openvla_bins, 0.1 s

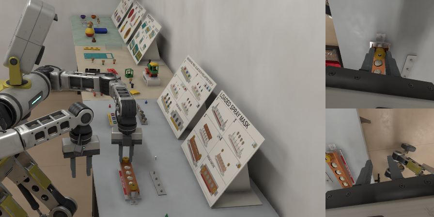R -263 206 1296, -8 91 41, -94 7 -33, 36. L -139 188 1516, -8 91 41, 99 2 13, 25. Base. Camera 864, 7 -91 -41

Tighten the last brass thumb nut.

128 128 128 128 128 128 84 128 128 128 126 162 143 0 128 128 128
